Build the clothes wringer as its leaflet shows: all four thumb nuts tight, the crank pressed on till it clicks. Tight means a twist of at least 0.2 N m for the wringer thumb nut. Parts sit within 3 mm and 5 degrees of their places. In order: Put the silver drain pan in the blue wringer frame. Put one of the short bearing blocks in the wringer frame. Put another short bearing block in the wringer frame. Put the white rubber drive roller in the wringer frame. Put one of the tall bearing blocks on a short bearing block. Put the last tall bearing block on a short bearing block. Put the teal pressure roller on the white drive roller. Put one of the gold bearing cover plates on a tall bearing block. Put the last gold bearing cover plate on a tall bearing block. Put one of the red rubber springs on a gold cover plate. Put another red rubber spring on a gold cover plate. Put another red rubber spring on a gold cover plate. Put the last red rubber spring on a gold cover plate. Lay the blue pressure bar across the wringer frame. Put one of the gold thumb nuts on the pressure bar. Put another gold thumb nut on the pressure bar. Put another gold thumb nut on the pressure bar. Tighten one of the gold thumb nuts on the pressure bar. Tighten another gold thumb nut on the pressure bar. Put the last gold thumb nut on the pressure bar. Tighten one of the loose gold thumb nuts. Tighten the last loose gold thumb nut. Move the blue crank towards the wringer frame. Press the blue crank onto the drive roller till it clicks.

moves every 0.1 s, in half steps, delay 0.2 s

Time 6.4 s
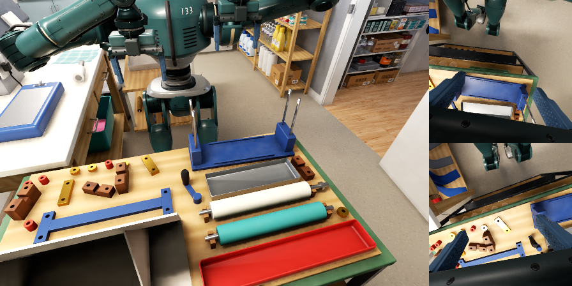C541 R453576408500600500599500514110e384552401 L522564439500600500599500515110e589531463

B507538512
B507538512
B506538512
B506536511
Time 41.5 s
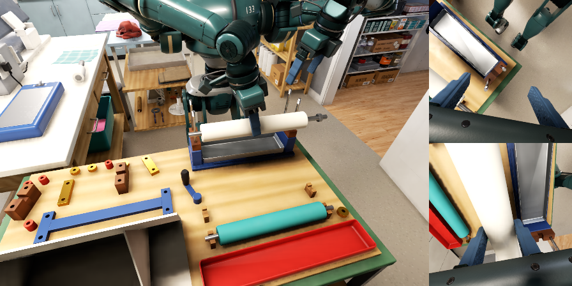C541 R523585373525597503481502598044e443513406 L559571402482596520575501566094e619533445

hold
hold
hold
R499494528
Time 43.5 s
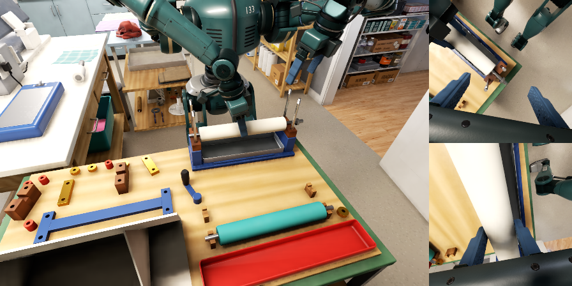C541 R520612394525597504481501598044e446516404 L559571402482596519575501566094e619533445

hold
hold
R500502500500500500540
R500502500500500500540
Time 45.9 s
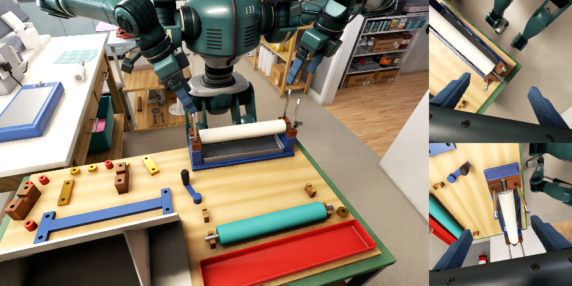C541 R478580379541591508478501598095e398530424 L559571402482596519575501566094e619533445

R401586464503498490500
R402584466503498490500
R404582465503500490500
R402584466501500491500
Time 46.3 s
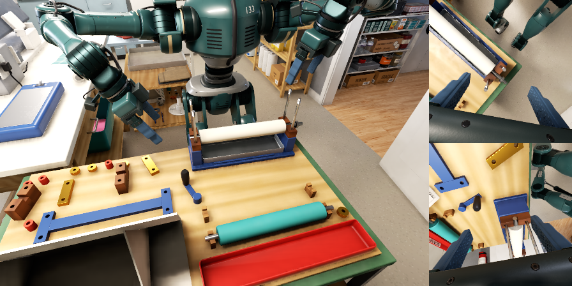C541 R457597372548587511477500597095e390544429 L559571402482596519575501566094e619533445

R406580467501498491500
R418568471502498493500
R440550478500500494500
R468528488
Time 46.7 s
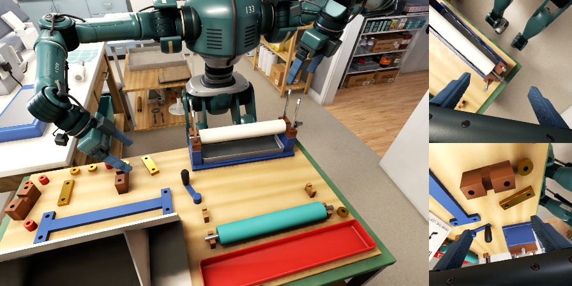C541 R437614365554583514476500597095e390550429 L559571402482596519575501566094e619533445

R490510495500500500500
R500500500
hold
R500504500
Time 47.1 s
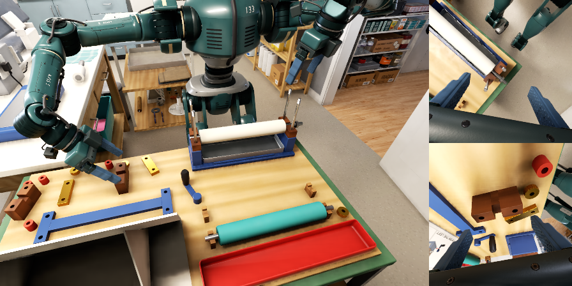C541 R433618363555582514475500597095e390551427 L559571402482596519575501566094e619533445

R499526498
R501548497
R501550497
R500538500
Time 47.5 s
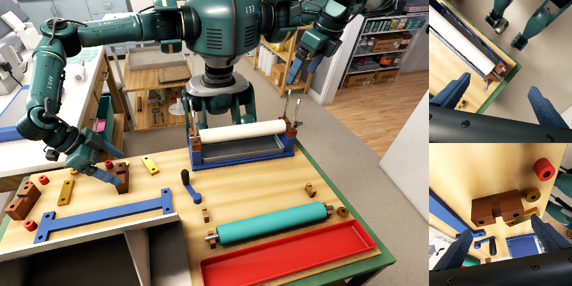C541 R433623363555582514476500597095e391552426 L559571402482596519575501566094e619533445

R498520501
hold
hold
R502500499
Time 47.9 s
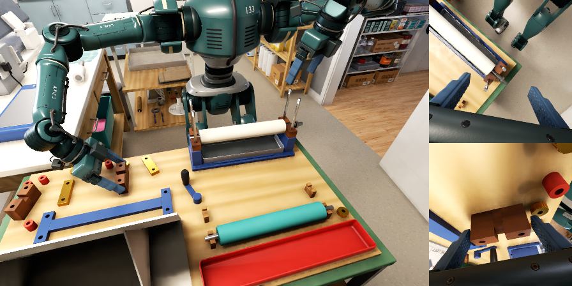C541 R433628363555582514476500597095e392554425 L559571402482596519575501566094e619533445

hold
hold
R500500500500500500479
hold
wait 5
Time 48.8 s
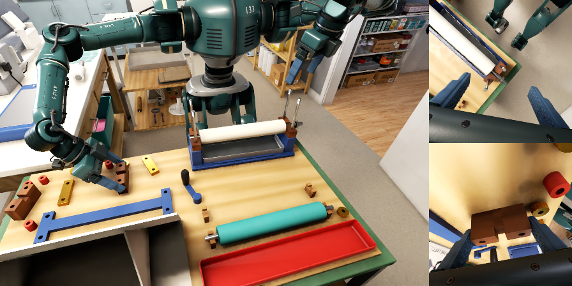C541 R433628363555582514476500597084e392554424 L559571402482596519575501566094e619533445

hold
R501484502
R503454501
R520424508
R543406519
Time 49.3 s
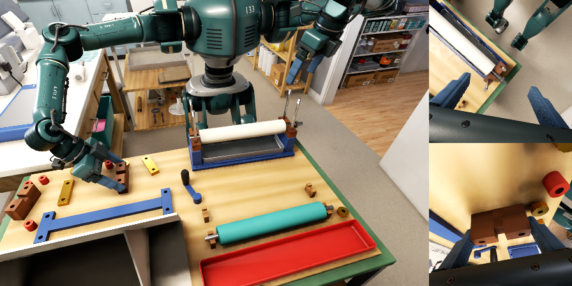C541 R434626363555582514476500597084e391553426 L559571402482596519575501566094e619533445

R563398529500502500500
R570396533
R574398536502502499500
R576398535
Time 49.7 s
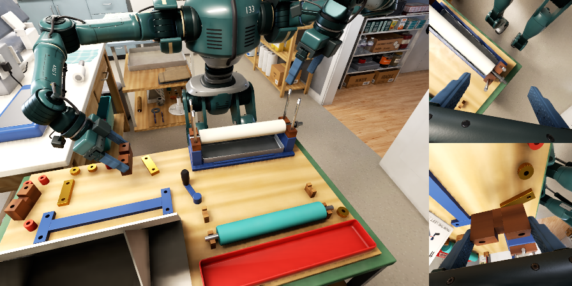C541 R443606368555583512477501597084e387549432 L559571402482596519575501566094e619533445

R580402536501502497500
R583408539e508470493
R591422543500502500500e514462487
R603440547500502500500
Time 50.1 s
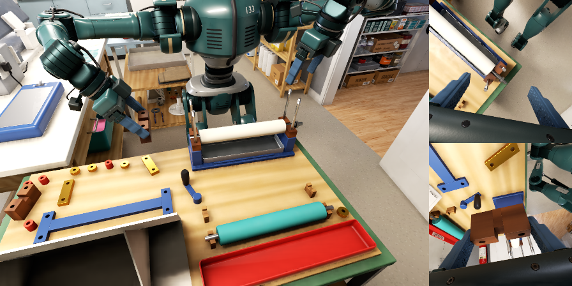C541 R460585375555582512479500598084e388544432 L559571402482596519575501566094e619533445

R600462546502504499500
R585482538
R555494525
R525500511
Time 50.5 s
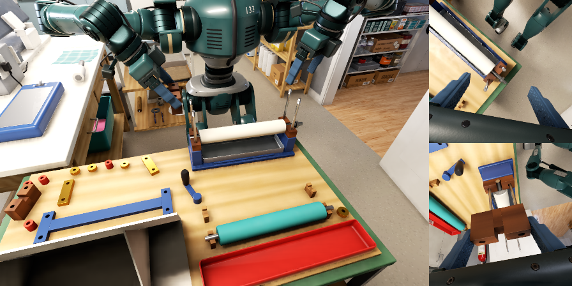C541 R480573385555583511481500598084e393537427 L559571402482596519575501566094e619533445

hold
hold
hold
hold
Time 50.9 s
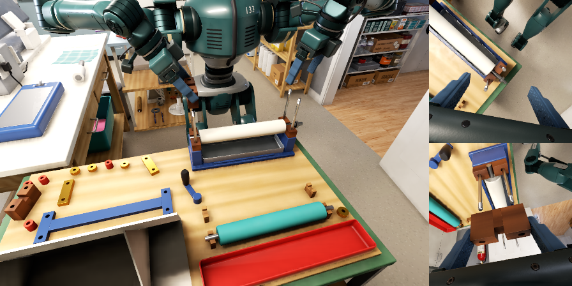C541 R486573388556582511481500598084e394537426 L559571402482596519575501566094e619533445

R499504498499500498500
R499510498
R499514498
R500514500500502500500
R500514500
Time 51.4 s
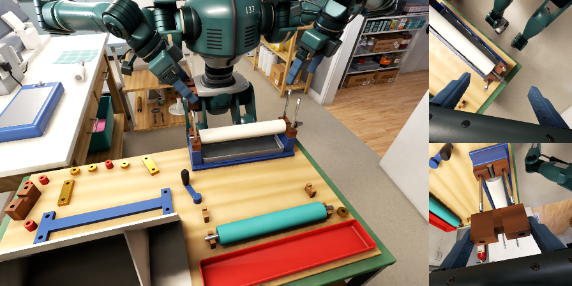C541 R485575387556582511481500598084e393538426 L559571402482596519575501566094e619533445

R500512500
R500508500
hold
hold
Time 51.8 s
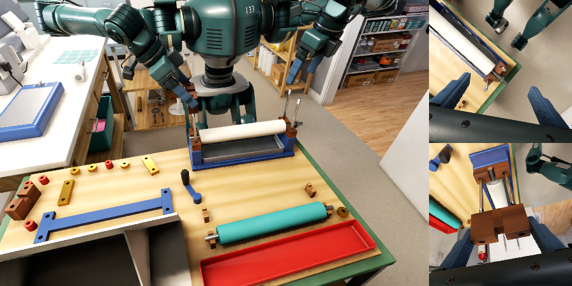C541 R485578387556582510482500598084e393538426 L559571402482596519575501566094e619533445

hold
R500526500
R500554500
R500572500
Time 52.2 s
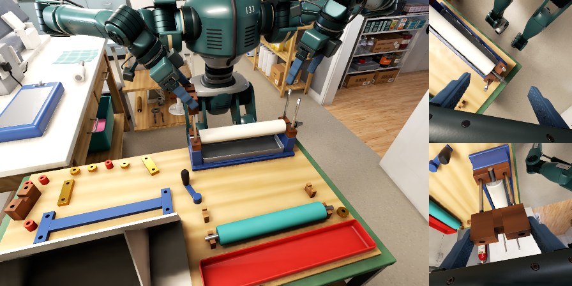C541 R486580387556582510482500598084e393539426 L559571402482596519575501566094e619533445

R500574500e501514496
R500572500e501512496
R500568500e504512492
R500554500
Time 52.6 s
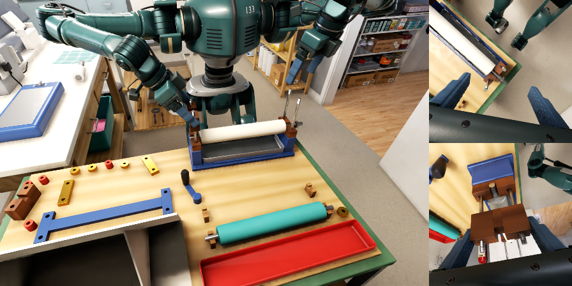C541 R486595387557582511481500598084e393543425 L559571402482596519575501566094e619533445

R500534500
R500518500
hold
hold
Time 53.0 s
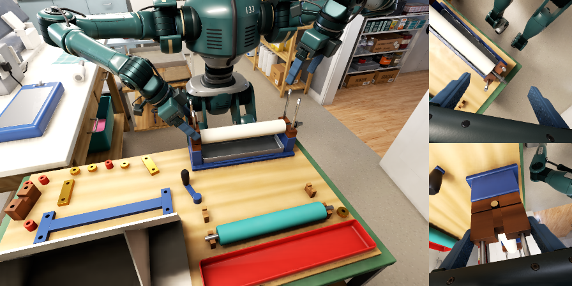C541 R486604387556582510481500598084e393544424 L559571402482596519575501566094e619533445

hold
R500502500500500500514
R500502500500500500511
hold
hold
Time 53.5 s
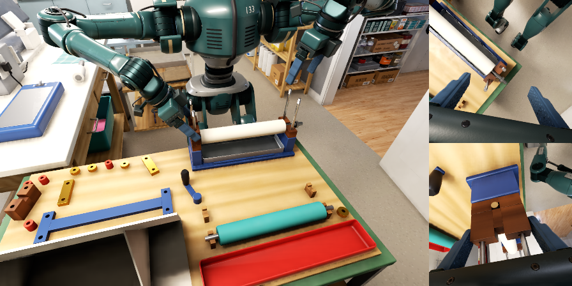C541 R486604387556582510481500598095e393544424 L559571402482596519575501566094e619533445

R484492497 L513500513
R457482492 L533500535
R428480482498500505500 L558498558
R404486472496502512500 L578498579
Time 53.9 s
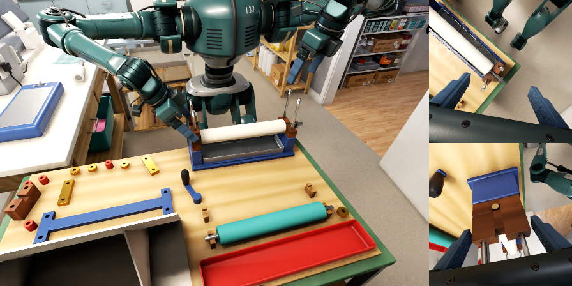C541 R481602386556582510482500598095e391545427 L562571405482596519575501566094e622534448

R387502460497504522500 L588500590
R376518452496506533500 L592500595
R369526445494506538500 L584500585e547520606
R364528443493506541500 L571500571
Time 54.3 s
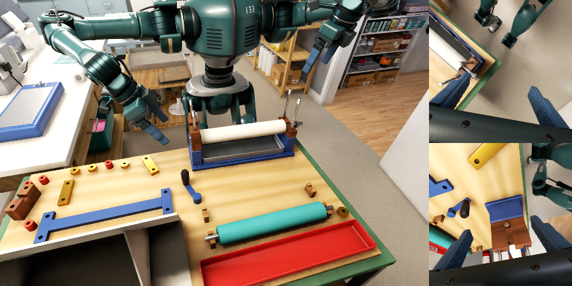C541 R458602378544590507484500599095e387548434 L580571424482597519575501566094e636538468

R364530443495506542500 L546500548501502497500
R362530442496506544500 L520500521
R364528443495506542500
R364526443495508542500 L499500498
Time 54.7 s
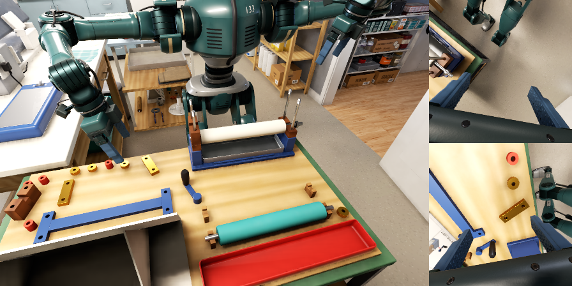C541 R430608366516599502488500599095e387548433 L591571434483597519575501566094e641541482

R362526444496508544500
R364524443496506544500
R367522444495506542500 L500500500
R365522445497506541500
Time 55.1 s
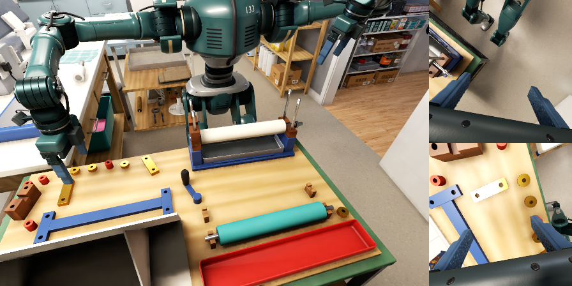C541 R401613354487599499494500600095e390548428 L591571434483597519575500566094e641541482

R377520449498506539500
R401516458498504532500
R433510470498502524500
R470504485
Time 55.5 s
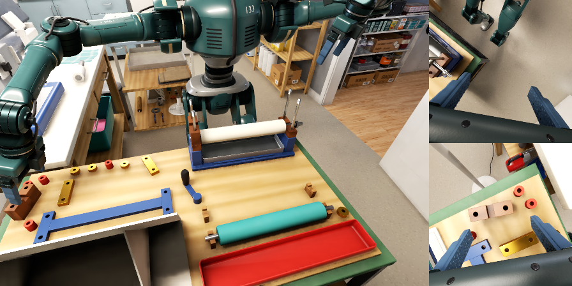C541 R376617344462593499498500600095e397549419 L590571434483597519576500566094e641541482

hold
hold
hold
hold
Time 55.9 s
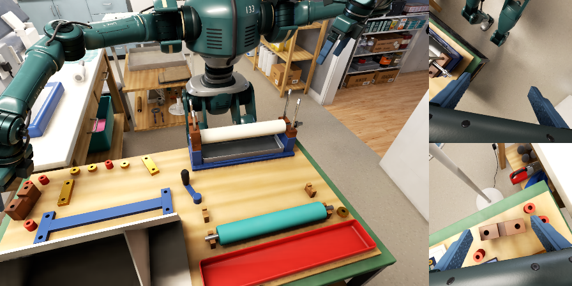C541 R372618342458591499498500600095e399550417 L591571434483597519576500566094e641541482

R500526500
R500552500
R502554499
R501540497
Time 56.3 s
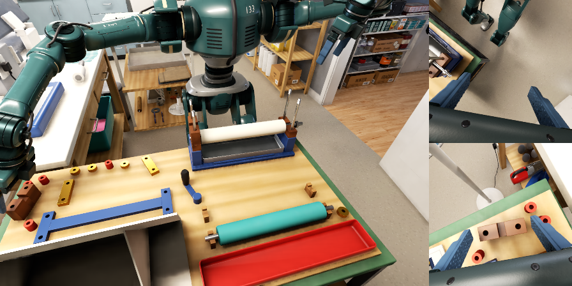C541 R372623342458591499498500600095e399552416 L591571434483597519576500566094e641541482

R500520500
R500506500
hold
hold
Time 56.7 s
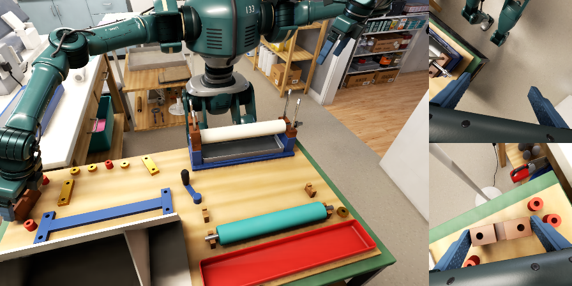C541 R372629342458591499498500600095e401555415 L590571434483597519576500566094e641541482

R500500500500500500480
hold
hold
hold
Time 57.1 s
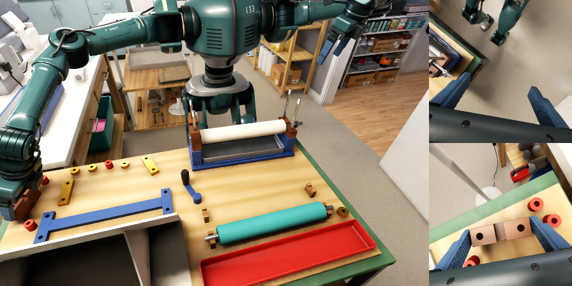C541 R372629342458591499498500600084e401555415 L590571434483597519576500566094e641541482

R502494499
R504470501500496500500
R514442504500492500500
R544432512500476500500
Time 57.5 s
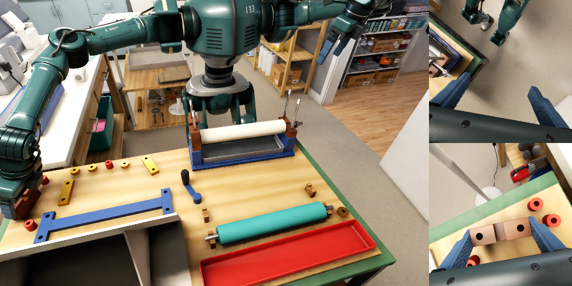C541 R373626342458591498497500600084e400553415 L590571434483597519576500566094e641541482

R577438522500458500500
R598444528500448500500
R612444529500440500500
R619444531500436500500
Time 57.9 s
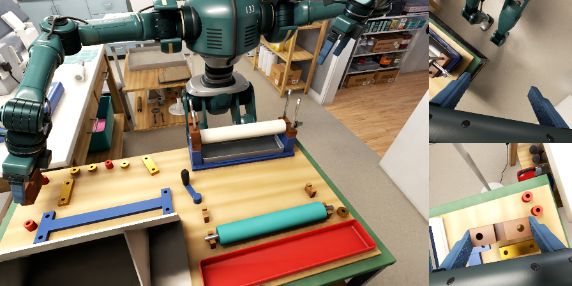C541 R387612346459590487471501596084e391548426 L590571434483597519576500566094e641541482

R622444534502436499500
R624444534502436499500
R621446532502438499500
R621444532500438500500
